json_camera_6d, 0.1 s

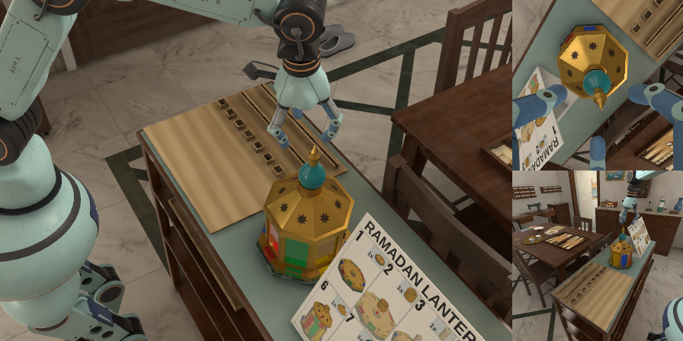R 84 -74 1002, 8 62 78, 78 -53 34, 69, tips 0 -43 146, 37 21 147, -37 21 147. Base. Camera 1052, -1 -67 -74
{"arm": {"position": [0.084, -0.074, 1.002], "rotation": [-0.624, -0.579, 0.525, 0.778, -0.527, 0.342], "gripper": 0.069, "thumb": [0.000, -0.043, 0.146], "index": [0.037, 0.021, 0.147], "middle": [-0.037, 0.021, 0.147]}, "base": [0.000, 0.000, 0.000]}

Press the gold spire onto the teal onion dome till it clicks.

{"arm": {"position": [0.034, -0.088, 0.993], "rotation": [-0.623, -0.575, 0.530, 0.781, -0.492, 0.384], "gripper": 0.070, "thumb": [0.000, -0.043, 0.146], "index": [0.037, 0.021, 0.147], "middle": [-0.038, 0.022, 0.147]}, "base": [0.000, 0.000, 0.000]}
